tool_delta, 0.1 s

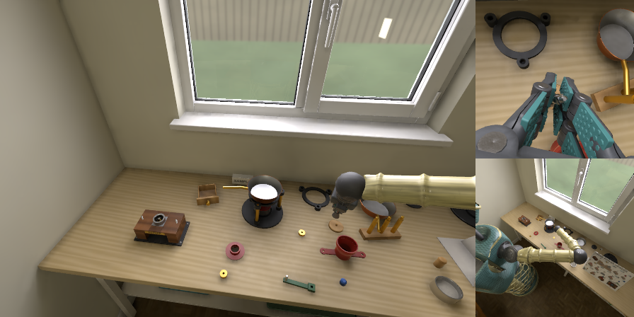R 402 652 576, 26 86 43, 85 1 -53, 9. Base. Camera 785, 0 59 81, 100 0 0

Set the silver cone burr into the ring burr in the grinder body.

R501460456504501492491 B500500500
